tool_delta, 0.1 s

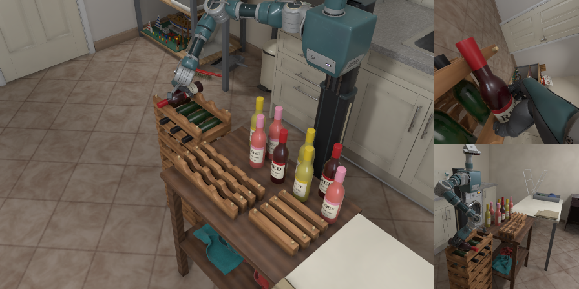R -159 1088 1590, 36 86 37, -71 0 70, 67, tips 18 6 123, 21 88 126, 4 89 125, -12 89 122, -28 91 109. Base. Camera 1146, -1 67 74, 100 1 0

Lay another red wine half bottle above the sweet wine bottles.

R491499485500500500505t497497501i500503500m500502500r500503500l500502499 B500500500
